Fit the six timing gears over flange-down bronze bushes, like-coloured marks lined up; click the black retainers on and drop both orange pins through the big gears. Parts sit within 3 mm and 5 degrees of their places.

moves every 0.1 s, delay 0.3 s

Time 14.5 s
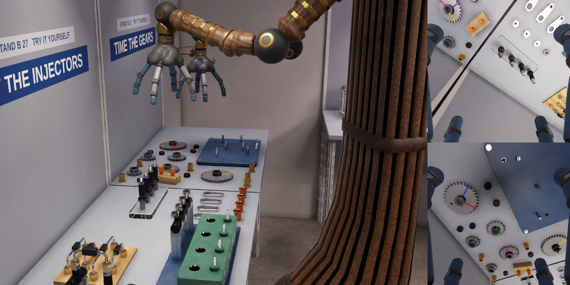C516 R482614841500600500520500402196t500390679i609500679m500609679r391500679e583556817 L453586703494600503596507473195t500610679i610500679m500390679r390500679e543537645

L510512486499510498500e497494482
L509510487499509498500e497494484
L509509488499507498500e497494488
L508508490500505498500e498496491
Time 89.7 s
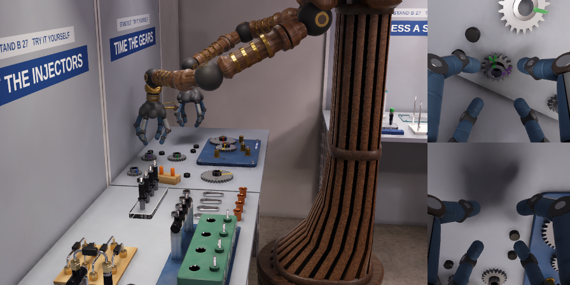C516 R468655871500600500560500420080t500450679i549500679m500550679r450500679e541549937 L426658804493600501591507460080t500550679i550500679m500451679r450500679e494573721

L497518499t500488500i488500500m500513500r513500500
L495528500t500488500i488500500m500513500r513500500
L493533501t500488500i488500500m500513500r513500500
L495528500t500488500i488500500m500513500r513500500
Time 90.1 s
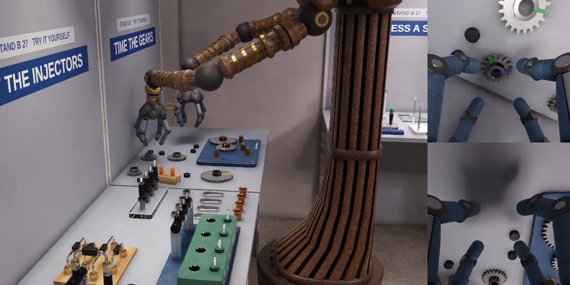C516 R468655871500600500560500420080t500450679i549500679m500550679r450500679e541549937 L426660804493600501591507460074t500547679i547500679m500453679r453500679e494573722

L497517500t500488500i488500500m500512500r513500500
L499507499t500495500i494500500m500507499r507500499
Lt500495500i494500500m500501499r502500499
L502501499t500495497i493500496m499510495r510500495
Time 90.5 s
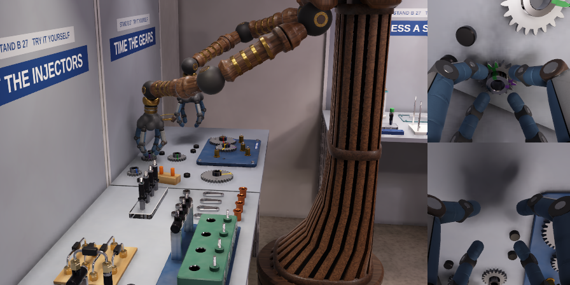C516 R468656871500600500560500420080t500450679i549500679m500550679r450500679e541549937 L423673805493600501592506460044t500532679i533500679m500468680r468500680e496578728

Lt500487493i480500489m499524488r523500488
Lt500480488i470501481m499535479r534501480
hold
Lt500480489i471500482m499534479r533500480
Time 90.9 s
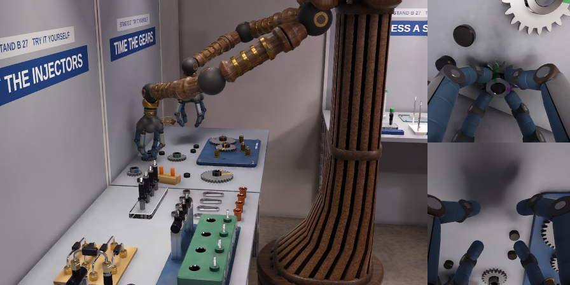C516 R468655871500600500560500420080t500450679i549500679m500550679r450500679e541549937 L422674805493600501591507460034t500525679i526499679m500472680r473499680e496578729

Lt500480488i470500481m499535478r533500479
L501498499t500482490i474500485m499531482r530500483
L501492499t500486493i479500489m499526486r524500487e497494501
L501482499501501500500e495491497
L502466499500505500500t500483491i476499486m499529483r528499484e493486492
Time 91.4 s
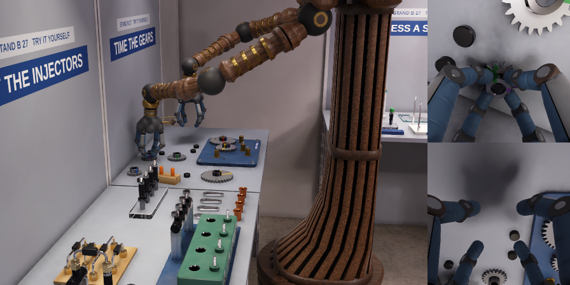C516 R468655871500600500560500420080t500450679i549500679m500550679r450500679e541549937 L422675805493600501592507460030t500524678i524500678m500474679r475500679e496579729

L507455499500510500500t500481489i473499484m499531481r530499482e491483488
L526459503499519499500t500479488i471499482m499533480r533499480
L546472506499526499500t500480488r532499480
L557486508499529499500e504502481
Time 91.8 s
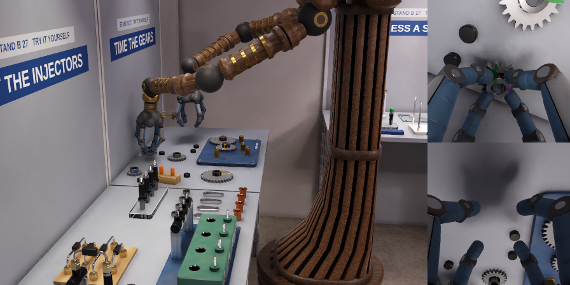C516 R468656871500600500560500420080t500450679i549500679m500550679r450500679e541549937 L423665805493600501589507455031t500524678i525500678m500474679r474500679e495575726

L561495508499530498500i472500483e504502485
L562499509499530498500e504503489
L562500509499530498500e503502492
L562500509499530498500t500480488i471499482m500534479r533498480e501500494
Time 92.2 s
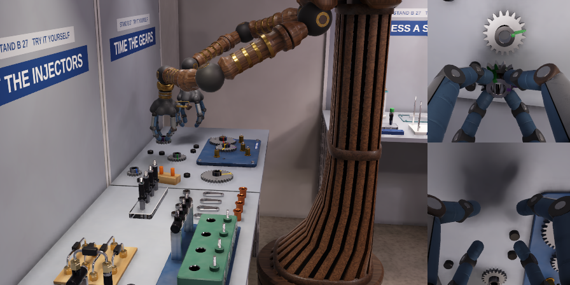C516 R468655871500600500560500420080t500450679i549500679m500550679r450500679e541549937 L443655808494600502566506425030t500524678i524500678m500474679r474500679e495573715

L563499509499530498500e500499497
L563499509500530498500e500499500
L562499509500530498500e499499503
L562499509500530499500e497498507
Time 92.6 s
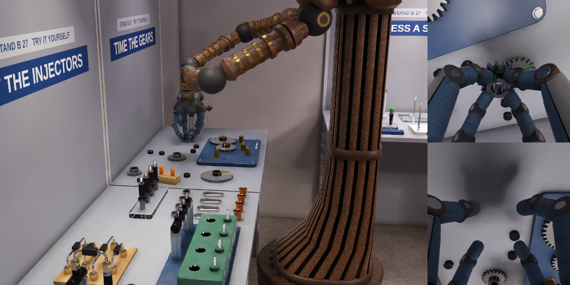C516 R468656871500600500560500420080t500450679i549500679m500550679r450500679e541549937 L470656812496600503526504403030t500524678i524500678m500474679r475500679e497573709

L562499509500530499500e496498510
L562499509500530499500e495497514
L561499509500530499500e494497517
L557498508501530499500e495497519
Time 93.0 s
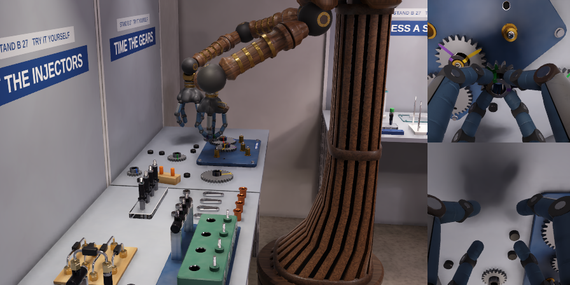C516 R468655871500600500560500420080t500450679i549500679m500550679r450500679e541549937 L497656816498600504480503402030t500524678i525500678m501474679r475500679e497573710

L551498507501528498500e495497519
L537499504501521499500e496497516
L523499502500513499500
L510498500500507499500
